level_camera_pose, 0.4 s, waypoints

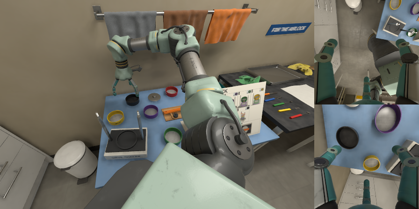R -173 408 540, 0 100 0, -6 0 -100, 131, tips 0 -73 147, 64 37 147, -64 37 147. L -406 9 125, 0 100 0, 59 0 81, 142, tips 0 82 147, 71 -41 147, -71 -41 147. Base. Head -54 44. Camera 1389, 0 70 72, 100 0 0
R457602385500600500494500400131t500500500i500500500m500500500 L398502281500600500559500581142t500500500i500500500m500500500 B500500500 E500500

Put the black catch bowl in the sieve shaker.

R456612391500600500502500400129t500501500m501499500 E501500
